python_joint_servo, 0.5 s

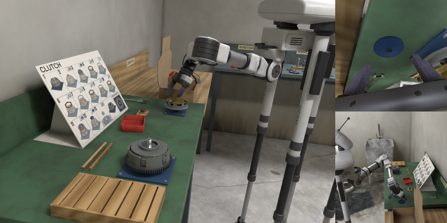R joints -28 105 96 133 108 94 52, 629 -170 9, 48 20 -85, -39 92 0, 84. Torso joints 600. Base. Camera 836 1173 424, -13 -93 -35, -99 12 6
arm.servo_j([-0.495, 1.837, 1.680, 2.313, 1.885, 1.641, 0.910])
arm.gripper.move(0.084)
torso.move(0.600)
base.move(0.000, 0.000, 0.000)

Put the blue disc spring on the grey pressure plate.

arm.servo_j([-0.482, 1.805, 1.754, 2.312, 1.954, 1.616, 0.885])
arm.gripper.move(0.079)
